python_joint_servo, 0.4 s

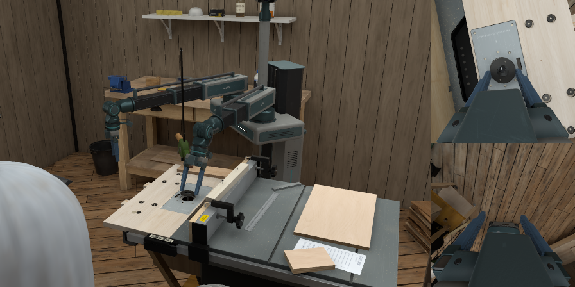R joints -18 160 209 0 -90 18, 785 63 0, 0 0 -100, 0 -100 0, 80. L joints 38 87 89 0 -64 0, 591 588 25, 35 27 -90, 61 -79 1, 56. Torso joints 650. Camera 1074 2027 799, -36 -86 -36, -92 38 0
right.servo_j([-0.306, 0.160, 0.209, 0.000, -1.571, 0.306])
right.gripper.move(0.080)
left.servo_j([0.661, 0.087, 0.089, 0.008, -1.109, 0.001])
left.gripper.move(0.056)
torso.move(0.650)

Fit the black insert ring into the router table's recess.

left.servo_j([0.663, 0.095, 0.098, 0.004, -1.162, 0.005])
left.gripper.move(0.051)
